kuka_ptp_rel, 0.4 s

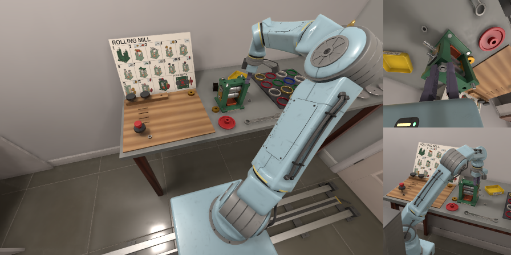R joints 59 33 51 86 -52 87 -85, 530 -237 162, 0 -1 -100, -81 59 -1, 16. Torso joints 375. Base. Camera 13 166 557, 61 -16 -78, -25 -97 0

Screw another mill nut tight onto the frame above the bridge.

PTP_REL {A1 -6.19, A2 -2.30, A3 -9.95, A4 -0.83, A5 6.49, A6 -2.14, A7 41.39}
GRIP(0.1)
